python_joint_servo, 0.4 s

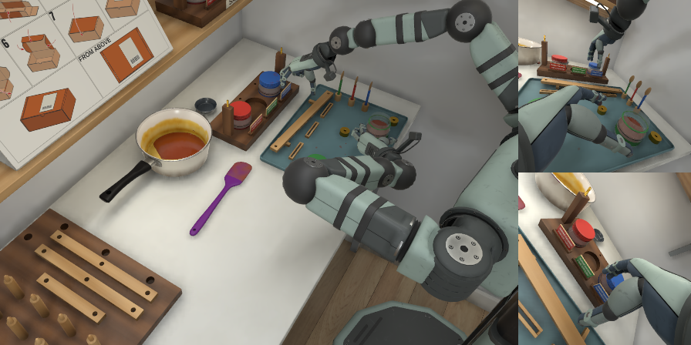R joints 128 8 21 74 10 -19 -27, 667 -130 115, 1 -1 -100, 94 35 1, 75, tips 12 -5 104, 20 83 105, 5 83 105, -9 34 56. L joints 93 10 65 124 6 74 9, 412 -151 89, 23 -89 -40, -97 -25 -1, 81, tips 12 8 104, 20 -86 106, 5 -86 105, -8 -34 55. Torso joints 697. Base. Camera 61 754 971, 42 -50 -76, -74 -67 3
right.servo_j([2.226, 0.132, 0.360, 1.290, 0.176, -0.325, -0.469])
right.gripper.move(0.075)
right.move_thumb(0.012, -0.005, 0.104)
right.move_index(0.020, 0.083, 0.105)
right.move_middle(0.005, 0.083, 0.105)
right.move_ring(-0.009, 0.034, 0.056)
left.servo_j([1.615, 0.175, 1.133, 2.168, 0.099, 1.299, 0.153])
left.gripper.move(0.081)
left.move_thumb(0.012, 0.008, 0.104)
left.move_index(0.020, -0.086, 0.106)
left.move_middle(0.005, -0.086, 0.105)
left.move_ring(-0.008, -0.034, 0.055)
torso.move(0.697)
base.move(0.000, 0.000, 0.000)

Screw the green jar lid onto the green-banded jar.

right.servo_j([2.271, 0.148, 0.367, 1.450, 0.056, -0.294, -0.610])
right.gripper.move(0.076)
right.move_ring(-0.009, 0.033, 0.055)
left.servo_j([1.421, -0.004, 1.170, 1.926, 0.114, 1.472, 0.146])
left.move_thumb(0.013, 0.008, 0.104)
